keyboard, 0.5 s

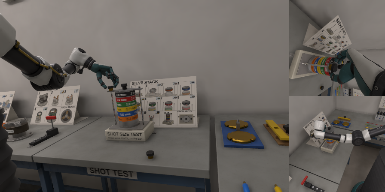R -192 90 985, 35 83 -43, 78 0 63, 43, tips 15 17 124, 23 76 125, 6 76 125, -10 41 66, -21 39 59. Base. Camera 367, -2 17 99, 99 11 0

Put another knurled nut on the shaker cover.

> d10 r35 s31 i2 q3 l1
